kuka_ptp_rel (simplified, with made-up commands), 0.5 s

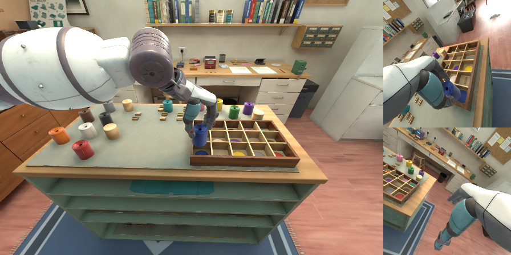R joints 36 81 48 116 88 -103 20, 511 -557 336, 0 0 -100, 100 0 0, 119, tips 21 -14 152, 30 130 154, 6 130 155. L joints 130 46 -82 126 76 -66 38, 627 3 147, 1 -1 -100, -69 72 -2, 47, tips 22 -24 153, 30 -91 154, 6 -91 155. Torso joints 288. Base. Head 4 38. Camera 262 5 430, 79 6 -61, 7 -100 0

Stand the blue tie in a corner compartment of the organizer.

R: PTP_REL {A1 0.05, A2 0.01, A3 0.06, A4 -0.13, A5 0.04, A6 -0.04, A7 -0.09}
L: PTP_REL {A1 -0.66, A2 -1.07, A3 -1.07, A4 0.23, A5 -2.09, A6 0.49, A7 1.55}
L: GRIP(32.3)
L: SET_thumb({thumb_x -1.7, thumb_y -0.1, thumb_z 0.1})
SET_torso({t1 -1.0})
